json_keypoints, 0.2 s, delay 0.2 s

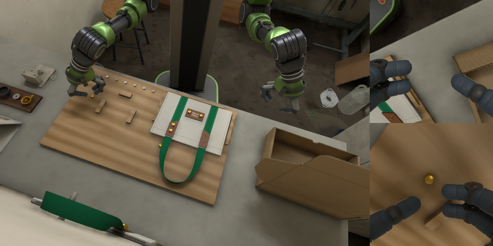R 426 -389 50, 1 1 -100, -57 82 0, 21, tips 0 -20 129, 12 19 131, -12 18 131. L 468 294 141, 0 0 -100, 70 71 0, 41, tips 0 30 130, 12 -28 131, -12 -28 131. Base. Camera 913 -41 800, -46 3 -89, -6 100 7
{"right": {"points": [425.9, -390.4, 170.5, 438.2, -406.4, 50.4, 414.8, -372.3, 50.6], "thumb": [0.0, -19.9, 129.5], "index": [11.5, 18.9, 130.6], "middle": [-11.5, 18.3, 130.5]}, "left": {"points": [468.6, 294.5, 261.0, 489.6, 316.0, 140.8, 446.6, 272.6, 141.1], "thumb": [0.0, 29.7, 129.6], "index": [11.5, -28.5, 130.6], "middle": [-11.5, -28.5, 130.6]}, "base": [0.0, 0.0, 0.000]}

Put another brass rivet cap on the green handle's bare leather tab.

{"right": {"points": [423.8, -393.9, 161.6, 436.3, -410.6, 41.6, 412.7, -376.7, 41.6], "thumb": [0.0, -20.0, 129.4], "index": [11.5, 19.0, 130.5], "middle": [-11.5, 18.2, 130.7]}, "left": {"points": [468.6, 294.6, 260.9, 489.6, 316.2, 140.8, 446.6, 272.7, 141.0], "thumb": [0.0, 29.6, 129.6], "index": [11.5, -28.0, 130.5], "middle": [-11.5, -28.0, 130.5]}, "base": [-0.1, -0.1, 0.000]}
